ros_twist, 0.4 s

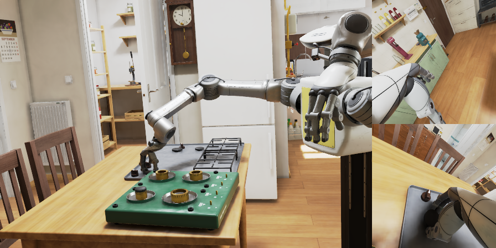R 740 -393 20, 0 0 -100, 55 -84 0, 42, tips 14 22 134, 25 80 135, 6 80 135, -11 44 68. L 472 569 352, 0 -1 -100, -85 -53 0, 104, tips 9 10 133, 25 -112 135, 6 -113 135, -11 -113 131. Base. Camera 960 1299 539, -23 -96 -18, -97 25 -8

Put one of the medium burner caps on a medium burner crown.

right_twist: {linear: {x: 0.000, y: -0.001, z: 0.016}, angular: {x: 0.00, y: 0.00, z: 0.00}}
right_gripper: {position: 0.027}
right_thumb: {thumb_x: 0.001, thumb_y: 0.007, thumb_z: -0.003}
right_index: {index_x: 0.002, index_y: -0.008, index_z: -0.002}
right_middle: {middle_x: 0.001, middle_y: -0.005, middle_z: -0.003}
right_ring: {ring_x: 0.000, ring_y: 0.003, ring_z: -0.012}
left_twist: {linear: {x: 0.000, y: 0.000, z: 0.000}, angular: {x: 0.00, y: 0.00, z: 0.00}}
left_gripper: {position: 0.104}
left_thumb: {thumb_x: 0.000, thumb_y: 0.000, thumb_z: 0.000}
left_index: {index_x: 0.000, index_y: 0.000, index_z: 0.000}
left_middle: {middle_x: 0.000, middle_y: 0.000, middle_z: 0.000}
left_ring: {ring_x: 0.000, ring_y: 0.000, ring_z: 0.000}
cmd_vel: {linear: {x: 0.000, y: 0.000}, angular: {z: 0.000}}
